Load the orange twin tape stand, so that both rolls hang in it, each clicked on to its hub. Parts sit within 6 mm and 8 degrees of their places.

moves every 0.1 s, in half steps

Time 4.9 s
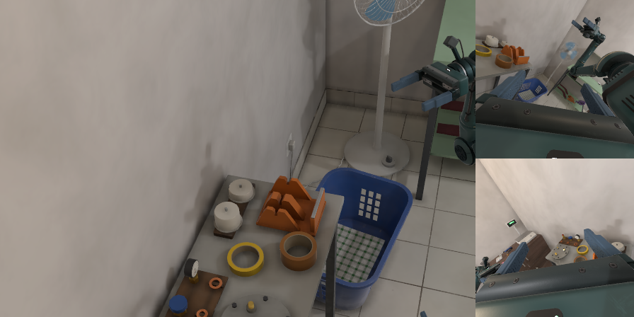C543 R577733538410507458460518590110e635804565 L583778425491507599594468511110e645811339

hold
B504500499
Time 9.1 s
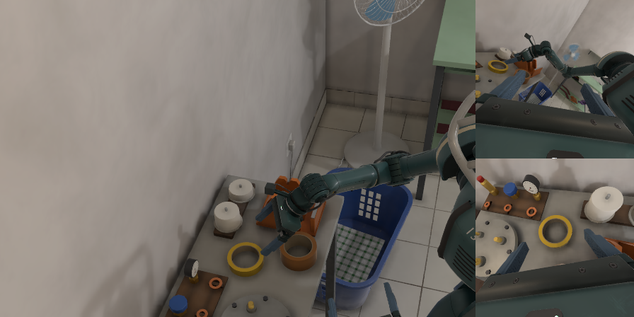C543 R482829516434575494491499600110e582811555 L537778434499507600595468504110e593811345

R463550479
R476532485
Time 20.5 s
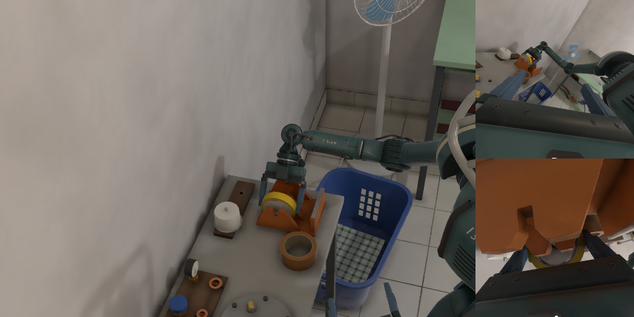C543 R497835547476567429594499466100e582804562 L537778434499507600595468504110e593811345

R500500500
hold
R500500500500500500510
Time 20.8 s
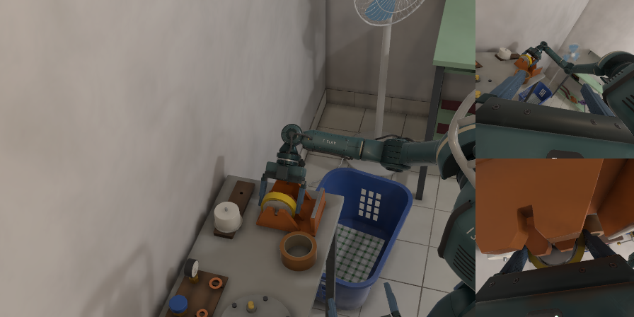C543 R497835547476566429594499467101e582804562 L537778434499507600595468504110e593811345

hold
hold
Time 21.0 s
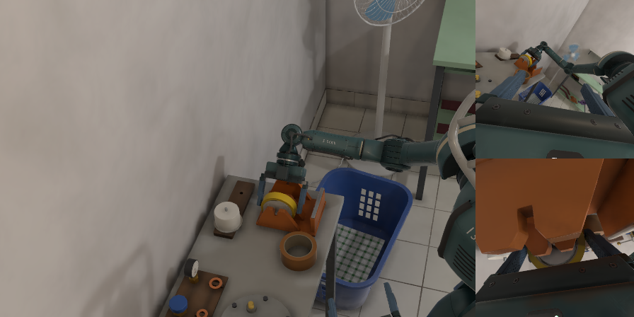C543 R497835547476567429594499467110e582804562 L537778434499507600595468504110e593811345

hold
hold
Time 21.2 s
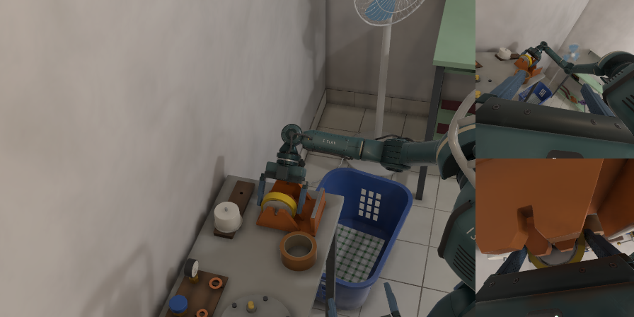C543 R497835547476567429594499467110e582804562 L537778434499507600595468504110e593811345

hold
R502484505
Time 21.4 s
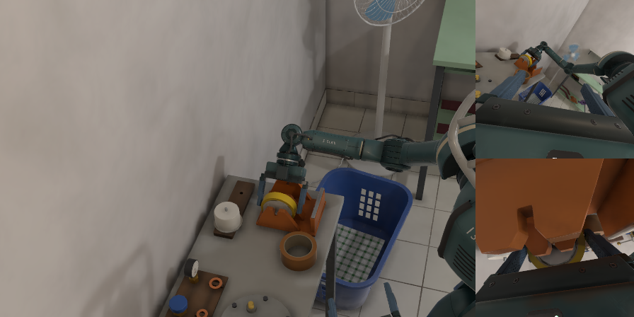C543 R497835547476567429594499467110e582804562 L537778434499507600595468504110e593811345

R504466511502498501500e498494505
R506450516507494503500
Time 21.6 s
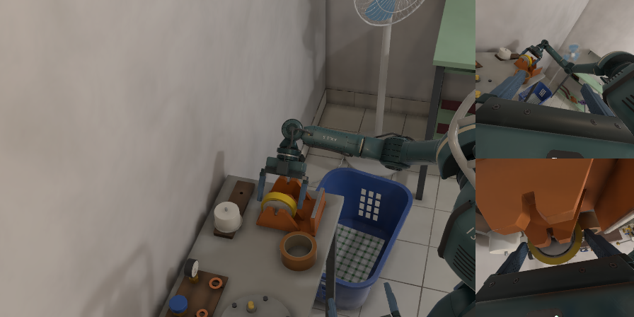C543 R498832548476567430594500467110e582804563 L537778434499507600595468504110e593811345

R508440517515488506500
R510444513521484511500
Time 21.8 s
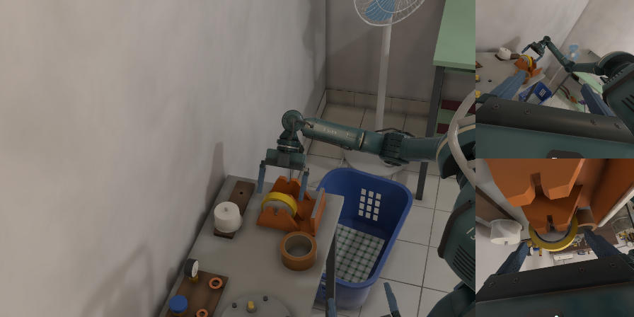C543 R499823550477571434596505473110e582801565 L537778434499507600595468504110e593811345

R510452507525480513500
R513460499526478511500
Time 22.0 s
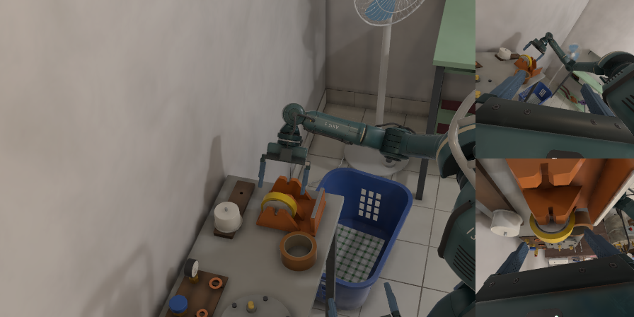C543 R500818551479576439597513481110e583799568 L537778434499507600595468504110e593811345

R514462493525478513500
R516466489527478514500
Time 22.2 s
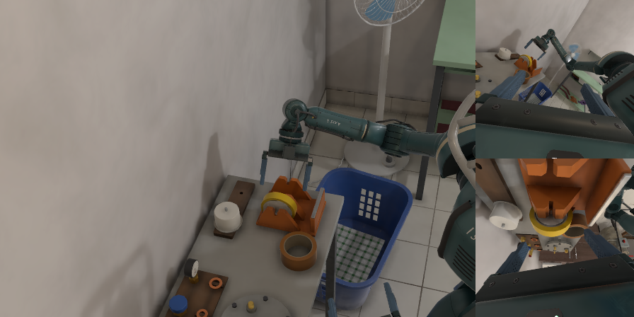C543 R502814550479581445598519491110e583797569 L537778434499507600595468504110e593811345

R515470485527478514500
R515474480525478513500e509480519
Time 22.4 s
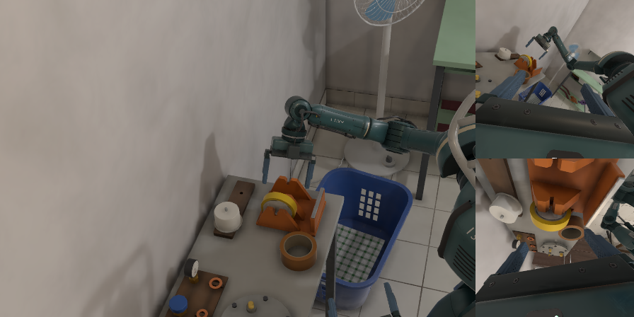C543 R503811548479586453597525502110e584795571 L537778434499507600595468504110e593811345

R517478477525478513500e513476521
R518482473527478514500
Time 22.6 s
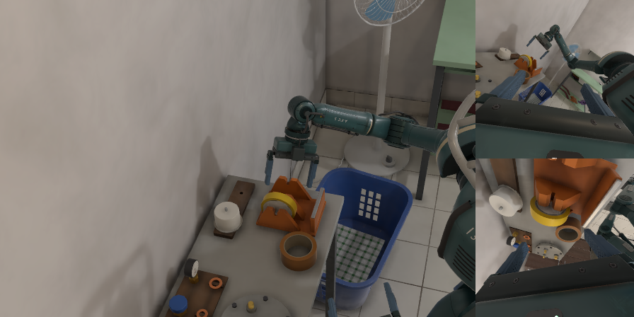C543 R505809546479588458596528510110e585792573 L537778434499507600595468504110e593811345

R520486469527480514500
R519490467526480511500
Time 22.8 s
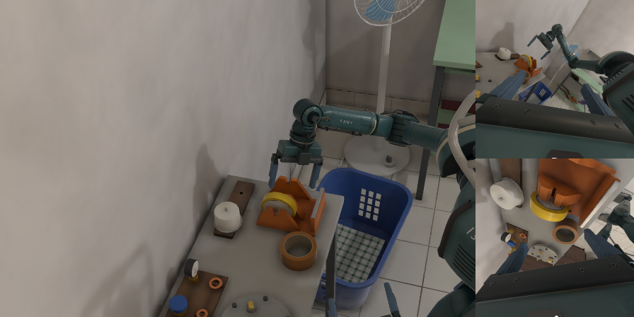C543 R508808542476592468592532523110e586791574 L537778434499507600595468504110e593811345

R519492467526478511500
R518496464525478513500
